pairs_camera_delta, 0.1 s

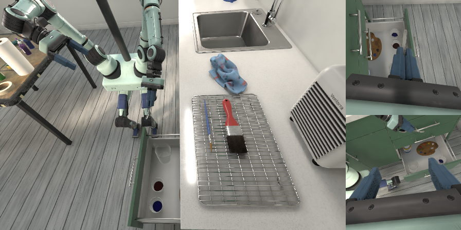R -393 -237 671, 79 46 41, -16 79 -59, 94. L -106 -54 759, -14 97 18, -95 -18 24, 5. Camera 1222, -7 -61 -79

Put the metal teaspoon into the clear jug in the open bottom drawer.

R: position x=+0 y=+0 z=+0 | L: position x=-13 y=+53 z=+59 rotation rx=+8.4 ry=+2.5 rz=+5.2 grip=+1
